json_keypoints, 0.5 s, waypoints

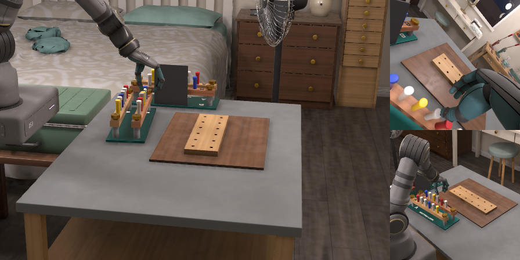R 443 201 128, 0 0 -100, 100 4 0, 28, tips 12 19 105, 18 59 105, 4 59 106. Base. Camera 834 -1588 662, -13 93 -34, 99 15 2
{"arm": {"points": [442.8, 201.2, 247.6, 419.0, 200.3, 127.5, 467.0, 202.1, 127.6], "thumb": [12.4, 18.7, 104.9], "index": [18.1, 59.4, 105.0], "middle": [3.8, 59.4, 105.6]}, "base": [0.0, 0.0, 0.000]}

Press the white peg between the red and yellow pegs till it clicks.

{"arm": {"points": [440.1, 201.7, 235.2, 416.4, 200.8, 115.2, 464.3, 202.6, 115.3], "thumb": [12.5, 18.3, 104.7], "index": [18.0, 59.5, 104.9], "middle": [3.8, 59.3, 105.6]}, "base": [-0.1, 0.0, 0.000]}
